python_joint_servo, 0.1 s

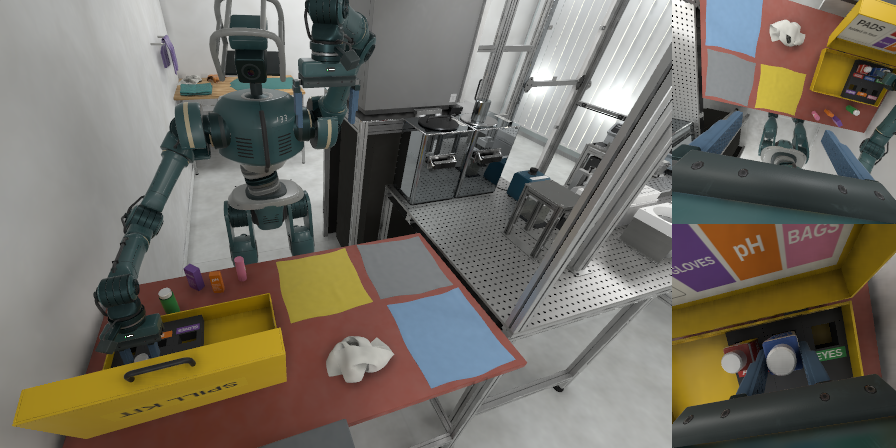R joints 45 30 -23 62 37 -83 3, 611 -377 110, 28 0 -96, 0 -100 0, 42. L joints 152 10 -132 61 -27 105 -145, 446 111 606, 0 0 -100, 0 -100 0, 110. Torso joints 480. Base. Camera 1117 -89 843, -75 26 -60, 30 95 4
right.servo_j([0.786, 0.532, -0.394, 1.075, 0.639, -1.456, 0.048])
right.gripper.move(0.042)
left.servo_j([2.658, 0.169, -2.310, 1.057, -0.477, 1.824, -2.534])
left.gripper.move(0.110)
torso.move(0.480)
base.move(0.000, 0.000, 0.000)

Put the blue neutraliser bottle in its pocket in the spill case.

right.servo_j([0.778, 0.531, -0.394, 1.077, 0.638, -1.450, 0.049])
right.gripper.move(0.029)
left.servo_j([2.659, 0.170, -2.310, 1.058, -0.477, 1.824, -2.533])
